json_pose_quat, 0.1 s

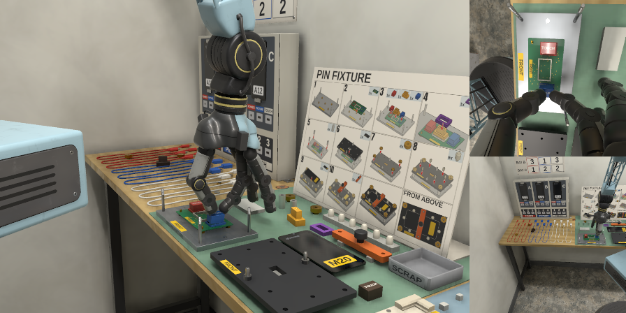R 558 -24 61, -3 12 -99, 87 -49 -9, 4, tips 0 -15 176, 30 95 177, 0 13 179, -30 98 175. Base. Camera -135 -482 350, 83 50 -23, 52 -85 0
{"arm": {"position": [0.558, -0.024, 0.061], "rotation": [0.061, -0.864, -0.499, -0.017], "gripper": 0.004, "thumb": [0.000, -0.015, 0.176], "index": [0.030, 0.095, 0.177], "middle": [0.000, 0.013, 0.179], "ring": [-0.030, 0.098, 0.175]}, "base": [0.000, 0.000, 0.000]}

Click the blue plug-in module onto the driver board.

{"arm": {"position": [0.559, -0.027, 0.061], "gripper": 0.000, "thumb": [0.000, 0.000, 0.170], "middle": [0.000, -0.010, 0.167]}}
